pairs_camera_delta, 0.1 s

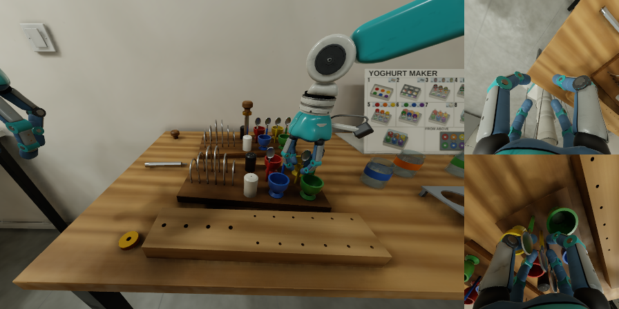R 159 24 378, -3 87 50, -97 9 -22, 25, tips 0 -19 123, 19 0 123, 0 19 124, -18 0 123. L -315 -7 223, 1 86 51, 15 -51 85, 49, tips 0 31 123, 31 0 123, 0 -31 123, -32 0 123. Base. Head 0 30. Camera 286, 0 -86 -50

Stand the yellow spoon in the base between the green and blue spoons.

R: position x=+1 y=-1 z=+0 rotation rx=+0.2 ry=+0.2 rz=-0.4 grip=+1 thumb thumb_x=+0 thumb_y=-1 thumb_z=+0 index index_x=+0 index_y=+0 index_z=+0 middle middle_x=+0 middle_y=+0 middle_z=-1 ring ring_x=+0 ring_y=+0 ring_z=+0 | L: position x=+0 y=+0 z=+0 grip=+1 thumb thumb_x=+0 thumb_y=-1 thumb_z=-1 index index_x=+0 index_y=+0 index_z=+0 middle middle_x=+0 middle_y=+0 middle_z=+0 ring ring_x=+0 ring_y=+0 ring_z=+0 | base forward=+0 left=+0 turn_left=+0.0
